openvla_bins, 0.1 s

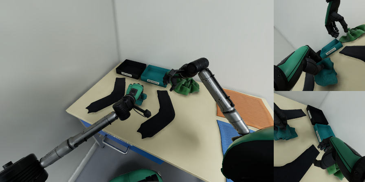R 191 -30 602, -2 71 70, -34 -67 66, 45, tips 15 17 124, 21 77 125, 5 77 125, -12 78 121, -27 79 109. L 21 13 592, 19 15 97, -31 95 -9, 5, tips 15 -31 124, 21 -51 126, 5 -51 128, -13 -48 123, -28 -49 110. Base. Head -15 40. Camera 1331, 2 -71 -71

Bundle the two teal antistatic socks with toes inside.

128 128 128 128 128 128 120 128 128 128 128 128 128 128 128 128 128 128 128 128 128 128 127 130 127 131 128 127 1 128 128 128 128 128 128 128 128 128 128 128 128 128 128 128 128 128 128 128 128
